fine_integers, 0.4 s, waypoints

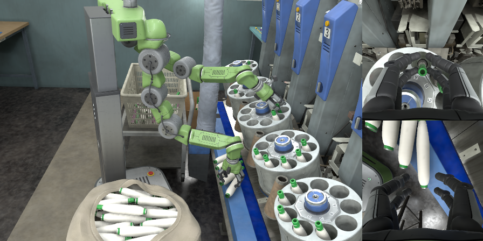R 426 -391 547, 14 11 -98, 62 -79 0, 52, tips 18 -34 146, 18 34 147, -18 34 147, -18 -34 147. L 678 -340 925, 77 -25 -60, -33 -94 -3, 9, tips 18 13 146, 18 -12 147, -18 -16 147, -18 16 147. Base. Camera -262 -1367 1566, 33 80 -50, 93 -36 3
42649,-39118,54735,-29035,-10070,-2619,5189,1842,-3404,14626,1842,3385,14686,-1842,3385,14686,-1842,-3387,14685,67805,-33951,92474,26613,-4738,13496,923,1842,1310,14623,1842,-1213,14652,-1842,-1589,14685,-1842,1616,14670,0,0,0

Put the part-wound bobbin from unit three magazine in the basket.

42667,-39132,54715,-29052,-10077,-2593,5203,1842,-3387,14623,1842,3414,14690,-1842,3414,14690,-1842,-3416,14689,67406,-33868,94438,26843,-4785,13113,0,1842,222,14113,1842,457,13822,-1842,416,13826,-1842,-297,13806,-3,2,-1
